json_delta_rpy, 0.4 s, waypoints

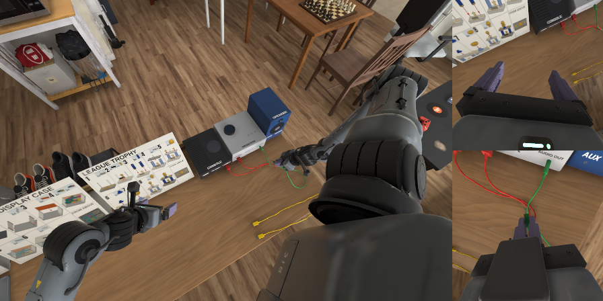R 135 -506 96, 42 -2 -91, -6 -100 -1, 10. L 443 -33 337, 11 -42 -90, -92 -39 7, 94. Base. Camera 191 -54 980, 22 -39 -90, -87 -50 0

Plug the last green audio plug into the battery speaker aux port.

{"right": {"position": {"x": 29.8, "y": -106.1, "z": -29.4}, "rotation": {"roll": -0.3, "pitch": -0.1, "yaw": -23.1}, "grip": 0.00}, "left": {"position": {"x": 0.0, "y": -0.1, "z": -0.1}}, "base": {"forward": 0.1, "left": -0.1, "turn_left": 0.0}}
